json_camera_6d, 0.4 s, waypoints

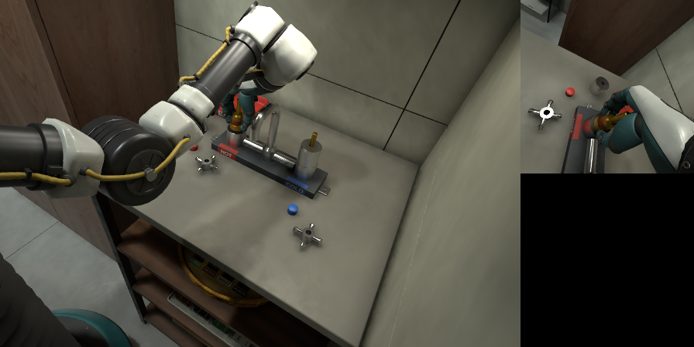R -50 -117 712, -11 70 70, -65 -59 48, 26, tips 15 27 124, 24 67 125, 6 68 125, -10 40 58, -21 40 53. Base. Camera 500, 11 -71 -70
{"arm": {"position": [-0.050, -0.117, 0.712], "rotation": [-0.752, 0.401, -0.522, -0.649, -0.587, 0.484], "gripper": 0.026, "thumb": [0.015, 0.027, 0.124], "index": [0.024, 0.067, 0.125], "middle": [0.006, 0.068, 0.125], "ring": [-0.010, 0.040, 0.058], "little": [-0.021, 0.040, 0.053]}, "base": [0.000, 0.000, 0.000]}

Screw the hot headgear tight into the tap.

{"arm": {"position": [-0.051, -0.117, 0.712], "rotation": [-0.966, 0.085, -0.242, -0.230, -0.705, 0.670], "gripper": 0.011, "thumb": [0.017, 0.048, 0.117], "index": [0.022, 0.056, 0.122], "middle": [0.006, 0.057, 0.121], "ring": [-0.011, 0.041, 0.056], "little": [-0.021, 0.041, 0.052]}, "base": [0.000, 0.000, 0.000]}
